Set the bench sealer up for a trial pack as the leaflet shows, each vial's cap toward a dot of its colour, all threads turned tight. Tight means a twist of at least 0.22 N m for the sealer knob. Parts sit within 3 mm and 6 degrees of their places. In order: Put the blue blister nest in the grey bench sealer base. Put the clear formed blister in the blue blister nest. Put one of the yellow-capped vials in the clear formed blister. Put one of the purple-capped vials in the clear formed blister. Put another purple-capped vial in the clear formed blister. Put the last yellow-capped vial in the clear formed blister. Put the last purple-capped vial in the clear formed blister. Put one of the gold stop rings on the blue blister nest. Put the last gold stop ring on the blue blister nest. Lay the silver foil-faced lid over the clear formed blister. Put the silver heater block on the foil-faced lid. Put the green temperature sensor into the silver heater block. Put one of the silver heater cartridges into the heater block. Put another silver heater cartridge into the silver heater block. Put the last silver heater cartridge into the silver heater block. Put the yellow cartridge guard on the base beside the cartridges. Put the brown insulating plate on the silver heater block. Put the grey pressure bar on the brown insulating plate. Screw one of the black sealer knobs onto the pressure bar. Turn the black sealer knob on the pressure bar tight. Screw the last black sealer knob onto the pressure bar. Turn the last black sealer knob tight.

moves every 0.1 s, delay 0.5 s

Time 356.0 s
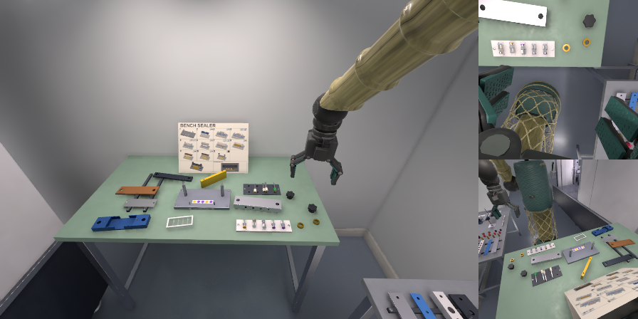C534 R561600374500600500595500469112e565468279 E517534

hold
B502500504
B509500515
B517500529
R498502504 B525501542
B531502555
B536502563
B541502568
R499500501 B543503572
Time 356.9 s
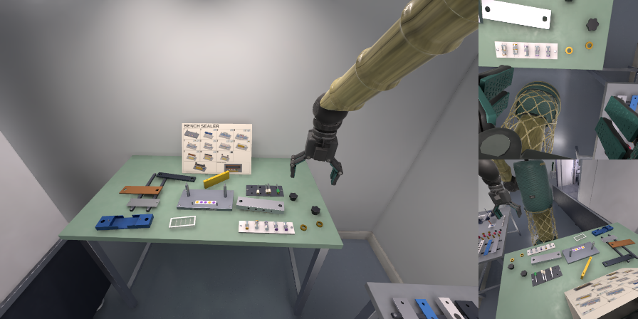C534 R561600374500600501595500469112e565468280 E517534

R499501502 B542503573
B541503568
B537502561
B531502552
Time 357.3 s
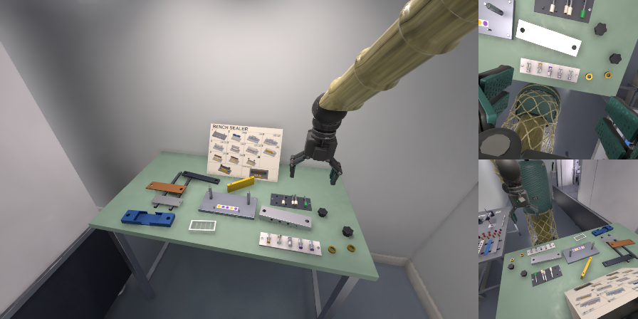C534 R561600374500600501595500469112e565468280 E517534

R501499498 B524501541
R501499498 B517501527
B508500513
R501498497
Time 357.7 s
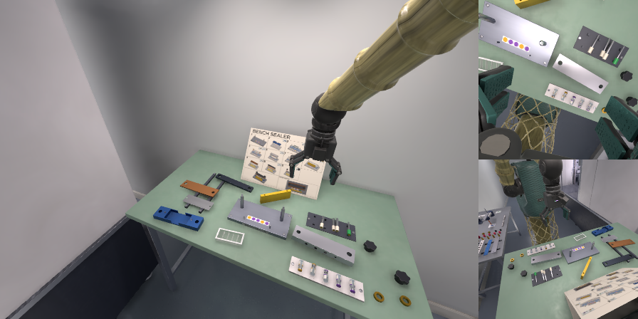C534 R561601374500600500595500469112e565468279 E517534

hold
hold
hold
hold
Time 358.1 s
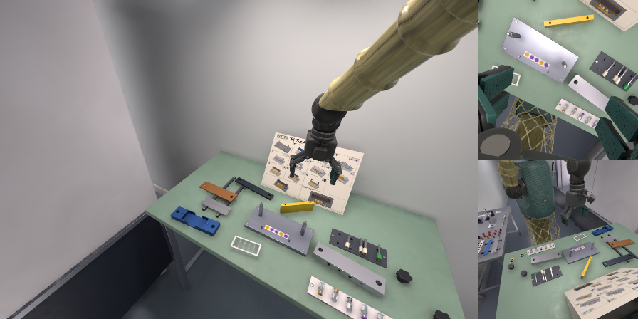C534 R561601374500600500595500469112e565468278 E517534

hold
hold
hold
hold
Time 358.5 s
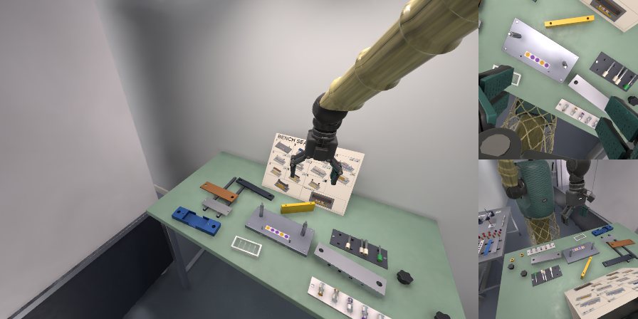C534 R561600374500600500595500469112e565468279 E517534

E495505
E475525
E447553
E427573
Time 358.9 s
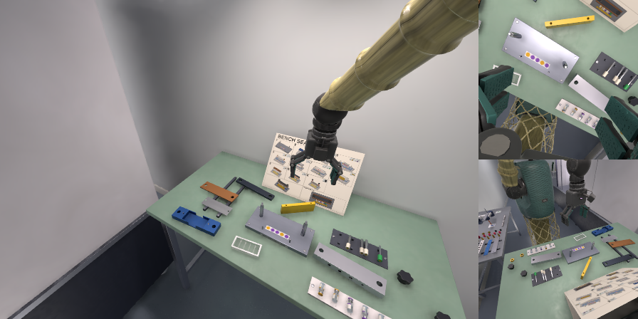C534 R561600374500600500595500469112e565468279 E517534

E427573
E448552
hold
hold
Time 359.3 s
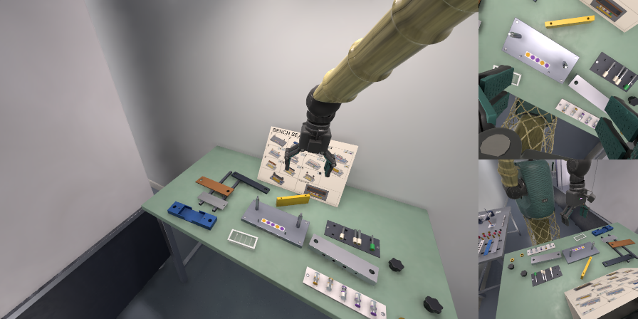C539 R548598379500600500597500477112e561466285 E512539

hold
hold
hold
hold
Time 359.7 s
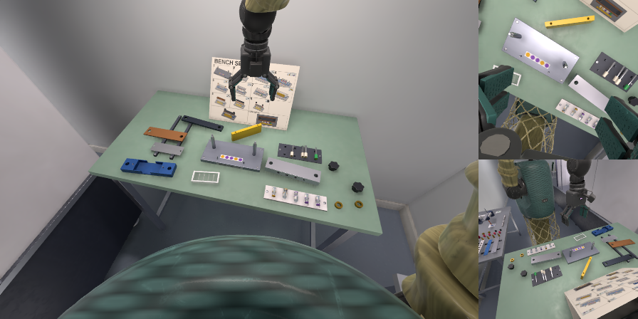C554 R509593390500600500600500502112e544461302 E498553

R491504498500497500500
R481510496500493500496
R470516495500489500500
R463520493500486500500
R458523491500484500500
R456524491500483500494
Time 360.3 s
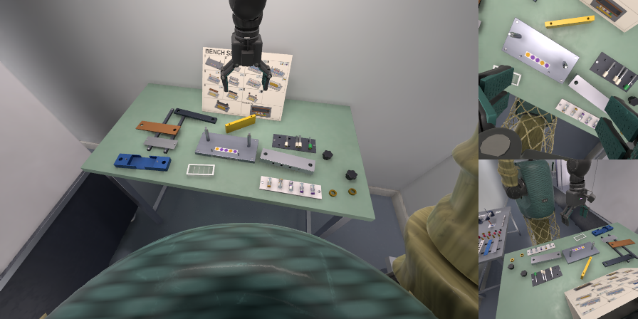C554 R506593390500600500600500504112e543461303 E497554

R454524491500483500500
R454525491500483501500
R454525491500483501500
R455525491501483501493
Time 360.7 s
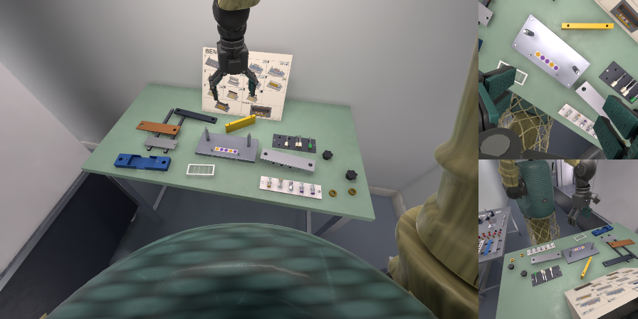C554 R493600387500600500598500522108e536465308 E497554

R454524491501483501500
R454524491500483500500
R454524492500483500500
R454525491500483501494e483526520
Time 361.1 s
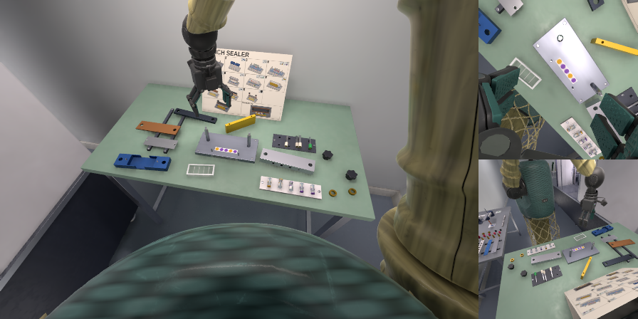C554 R473611384500600500589500546102e525472315 E497554

R455525491500483501500e493531528
R456525491500483501500e495535530
R455524491500482501500e496539531
R454524491501482501494e493541529
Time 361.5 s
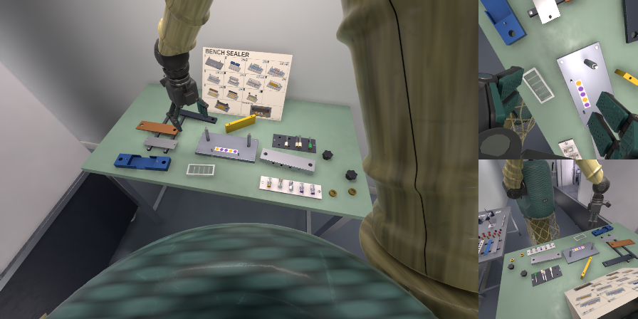C554 R453622380501600500574499568095e513482321 E497554

R454524492501483501500e492545529
R455525492500484501495e491549528
R457525492500484501500e489551524
R460525492501485501500e486549518
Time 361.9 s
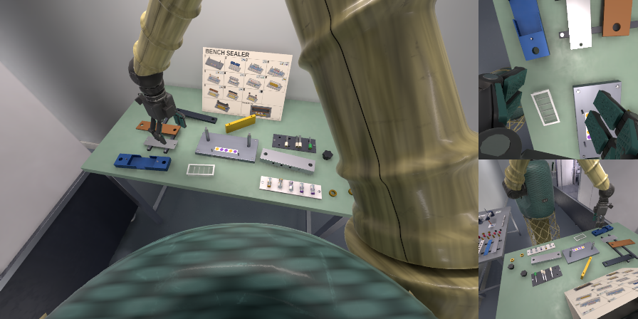C554 R433632377500600500554500584089e509497333 E497554

R465525493501487501500e488548516
R472525494500489501500e492547515
R483522497500493500500e497539512
R492517499501497500500e498525507
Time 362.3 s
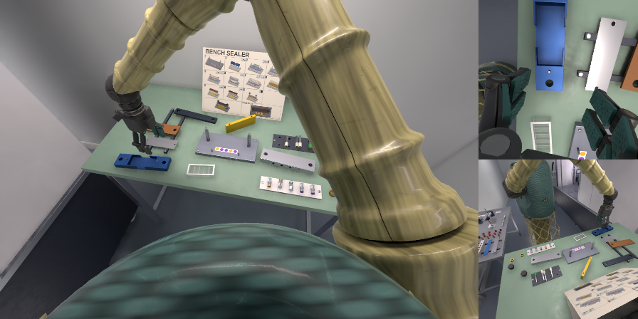C554 R413643373500600500530500595078e505518344 E497554

R497509499
R499503499
hold
hold
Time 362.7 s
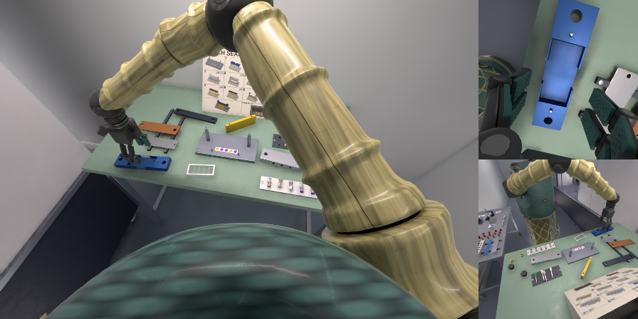C554 R399654371500600500512500599078e501537351 E497554

hold
R501507501
R502515502499500500500
R502521502
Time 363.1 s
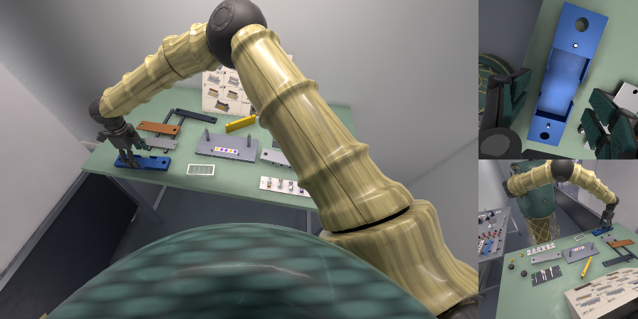C554 R398658371500600501511499599078e500540351 E497554

R501521502e502521506
R500518500e504523507
R501513500e504516505
R500506500e503509503
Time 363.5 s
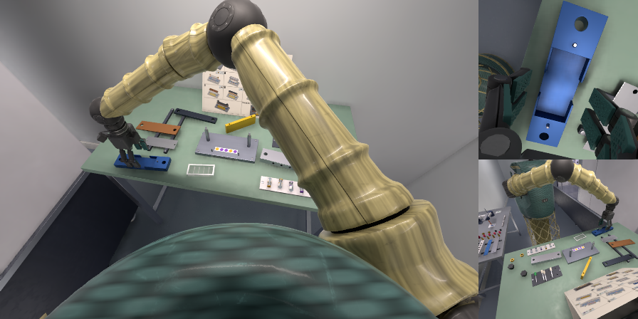C554 R398660371500600500511500599078e500542352 E497554

Re501503501
R500500499
hold
R500500500500500500473
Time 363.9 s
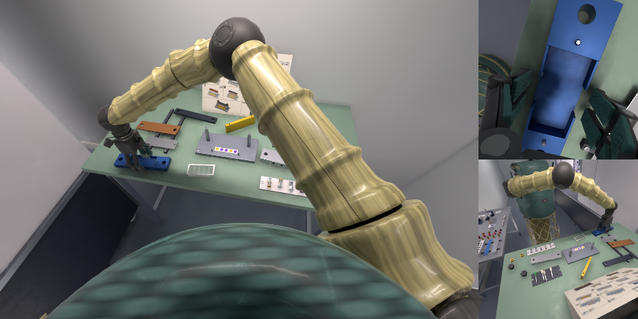C554 R398668371500600499511501599078e501550354 E497554

hold
hold
hold
hold
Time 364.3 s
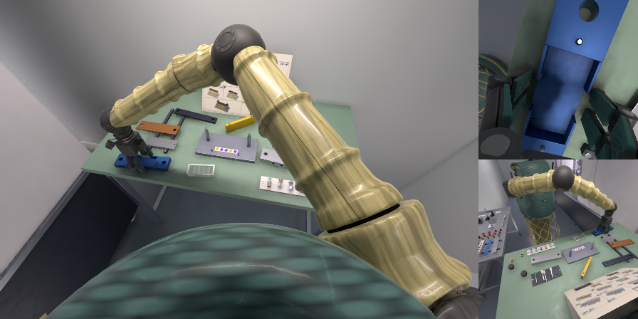C554 R398669371500600500511500599078e501551354 E497554

hold
R500498500
R501490500
R504479501
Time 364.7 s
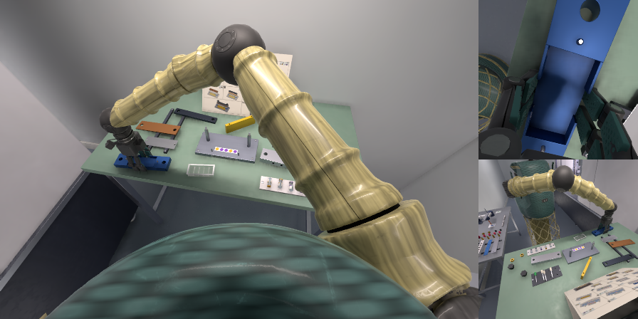C554 R398669371500600500511500599060e501551354 E497554

R513468503
R524463506500501500500e527472505
R536467510e537473508
R544475512500501500500e543476509
R548481514500502500500e545479508
R550485513e545482507
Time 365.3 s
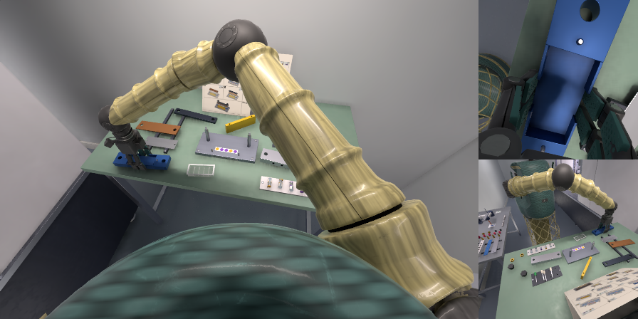C554 R400664372500600500511500599060e504545354 E497554

R550486513499501500500e545483505
R550486514499502500500e545483503
R551487514e545486502
R551487514500502499500e545486500
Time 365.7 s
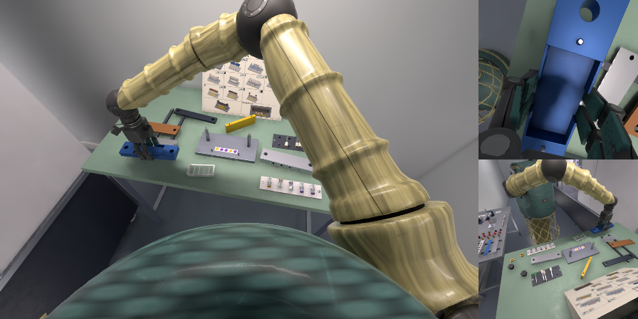C554 R415652376499600501512500599060e522535357 E497554

R550487514e544487498
R550486514500501500500e545488497
R550487514500502500500e545489495
R551487514e544490494
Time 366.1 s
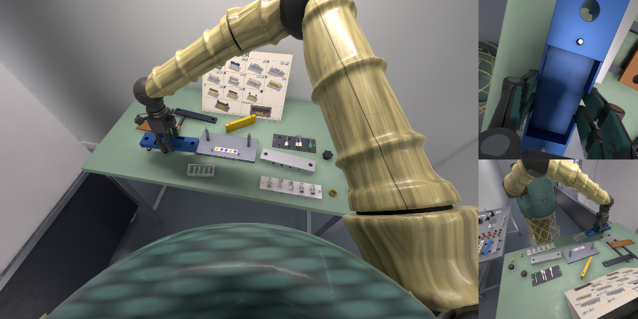C554 R437646381499600500515500599060e542527359 E497554

R550488513e543492493
R547489513500501500500e541494492
R543494512500502499500e536497492
R537499510500502499500e529500494
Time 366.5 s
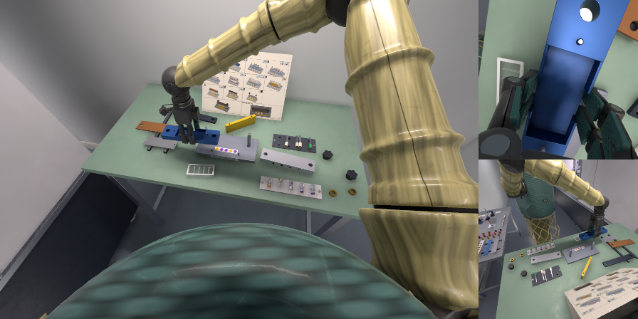C554 R459642387499600500517500599060e561522357 E497554

R524505507
R512509504
R504507501
hold
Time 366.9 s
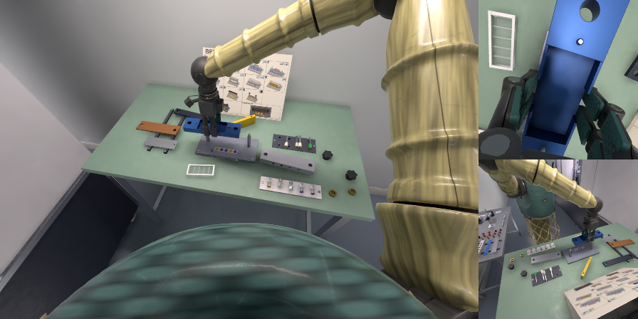C554 R480637393499600500519500598060e579520354 E497554

hold
hold
hold
R500505500
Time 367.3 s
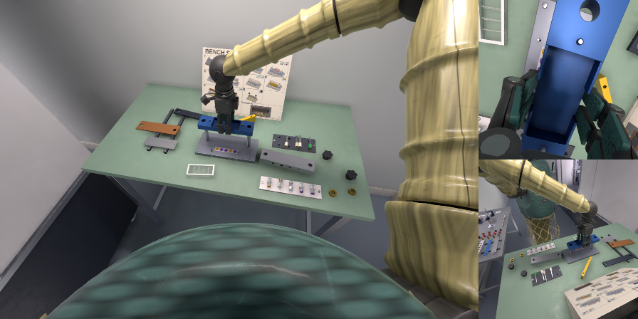C554 R489641395499600500520500598060e584521353 E497554

R500512500500501500500
R500516500
R500518500e496511505
R500519499e496513506
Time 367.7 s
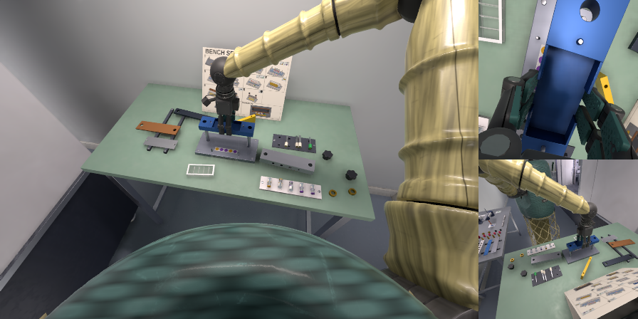C554 R489641395500600500520500598060e584521353 E497554

R500519499e495512506
R500519499e495511505
R500519499e495512505
R500519499e495512505
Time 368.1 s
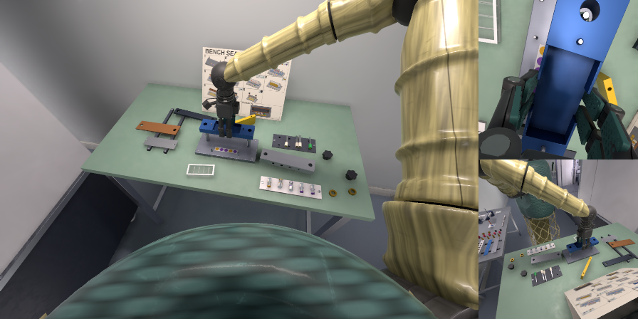C554 R490647395500600500521500598060e582525355 E497554

R500517499e495510505
R500514499e496509504
R500509499
R500504499
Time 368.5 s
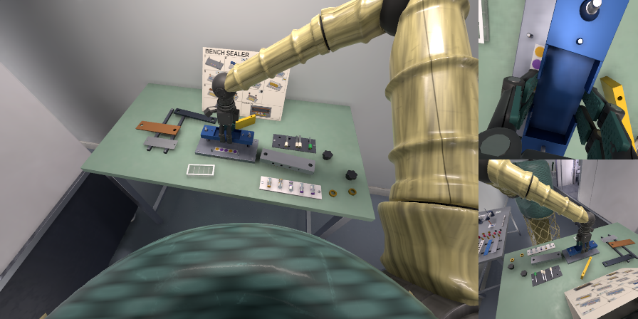C554 R490656396500600500521500598060e580530358 E497554

hold
hold
hold
R500499499500500499511
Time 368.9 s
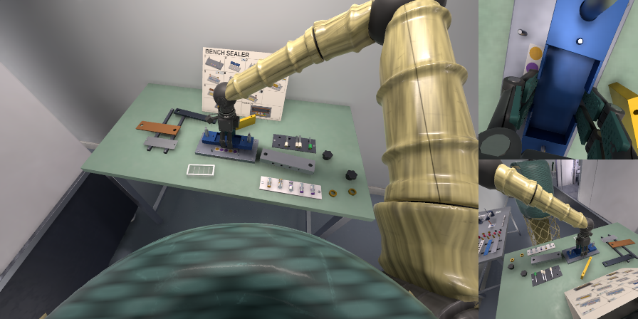C554 R490664395500600500521500598060e579534359 E497554

hold
R500499499500500500500
hold
R500495500500500500497
R500484500
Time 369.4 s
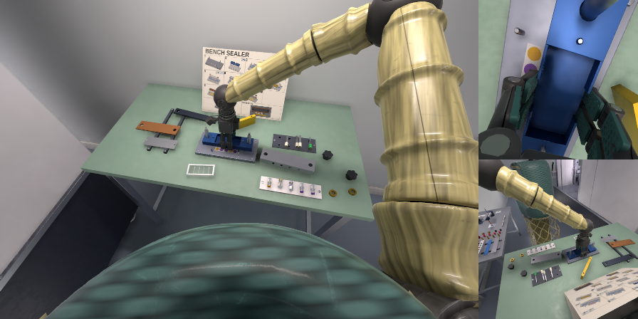C554 R490665395500600500521500598060e578534359 E497554

R498472498e508484493
R496462495500499500500e508480491
R490465485500498500500e501479492
R479478472500497500500e489482495
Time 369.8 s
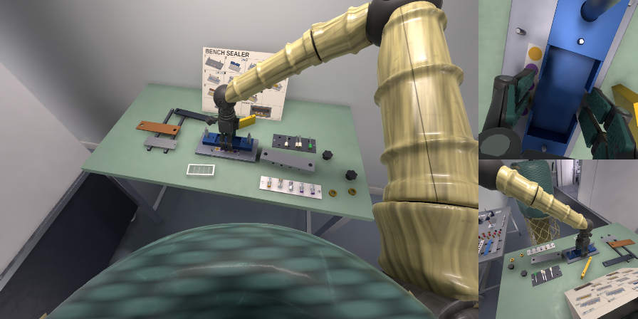C554 R490664395500600500521500598071e578533359 E497554

R470494461499496500500e478489499
R467504458499495499500e472494502
R468507458499495500500e470497503
R469508457500495500500e469498503
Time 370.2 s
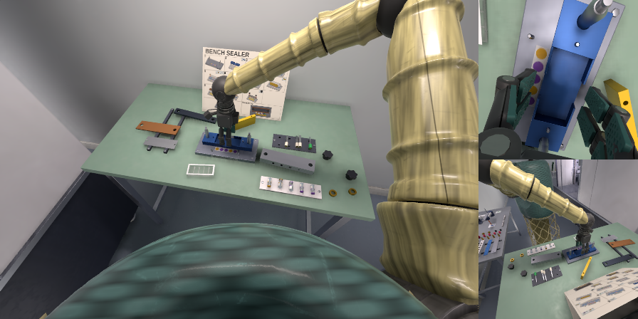C554 R488651394500600501520499598068e581525356 E497554

R471510459500495500500
R473513465499495500500
R481515475
R490516487
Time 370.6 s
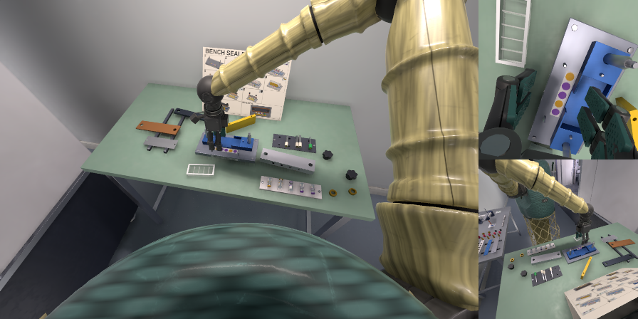C554 R476649378500600500513500599068e570521356 E497554

R497513495500499501500
hold
hold
hold
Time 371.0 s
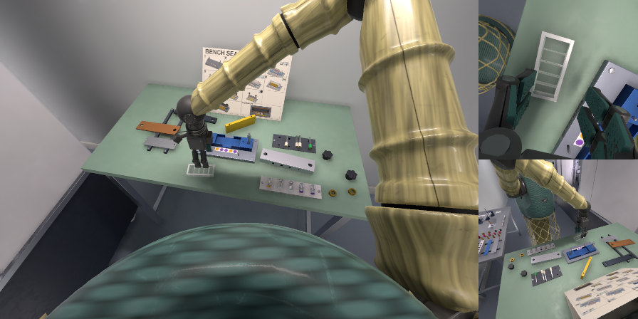C554 R464654362501600500506500600068e556522358 E497554

hold
R499509501e499509503
R498517501e495514505
R499518501e493511504
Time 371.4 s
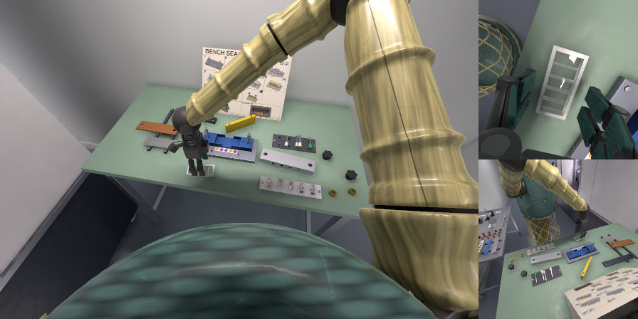C554 R462659359500600500505500600068e554523358 E497554

R499513501e495508503
R500507500
hold
hold
